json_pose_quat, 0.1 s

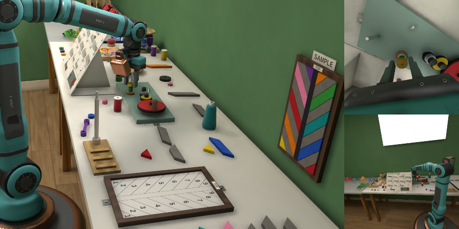R 575 67 67, 0 0 -100, 37 -93 0, 36. Base. Camera -343 -1340 690, 58 71 -41, 79 -60 8
{"arm": {"position": [0.575, 0.067, 0.067], "rotation": [0.001, -0.982, -0.189, 0.000], "gripper": 0.036}, "base": [0.000, 0.000, 0.000]}

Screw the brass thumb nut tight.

{"arm": {"position": [0.574, 0.066, 0.067], "rotation": [0.001, -0.959, -0.284, 0.001]}}
